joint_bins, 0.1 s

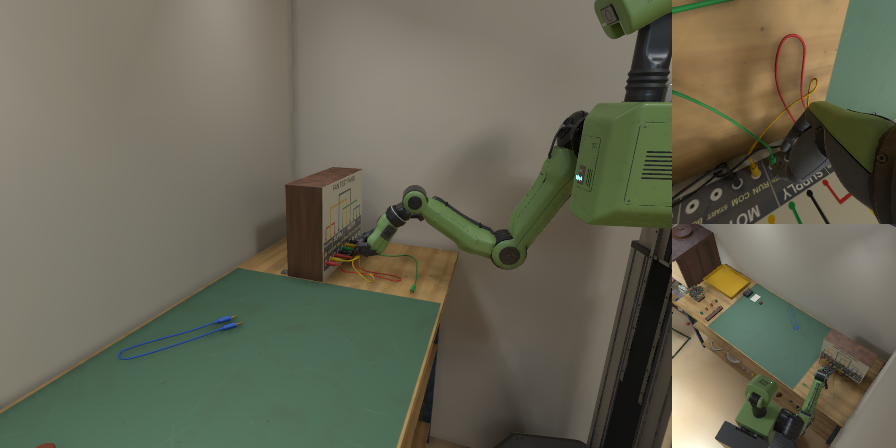R joints 20 4 103 -80 -116, 618 -238 74, 73 -58 -37, 17 67 -72, 10, tips 15 29 124, 15 64 125, 6 43 74, -10 40 66. Torso joints 665. Base. Camera 520 916 478, 14 -95 -28, -99 -15 1

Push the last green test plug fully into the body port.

122 128 139 130 129 25 128 128 128 128 128 128 128 128 128 128 128 128 128 128 128 128
